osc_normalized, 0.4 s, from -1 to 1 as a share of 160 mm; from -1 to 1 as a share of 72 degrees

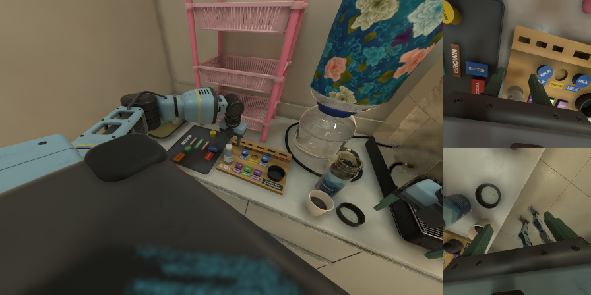R 450 -216 161, 0 0 -100, -56 -83 0, 100. L 531 347 76, 12 3 -99, 22 -98 -1, 48. Base. Head 39 43. Camera 73 51 548, 57 45 -68, 62 -78 0

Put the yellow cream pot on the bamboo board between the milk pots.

[0.000, 0.000, 0.000, 0.000, 0.000, 0.000, -0.82, 0.158, 0.602, -0.013, 0.019, -0.065, 0.008, 0.12, 0.000, 0.000, 0.000, 0.000, 0.000]
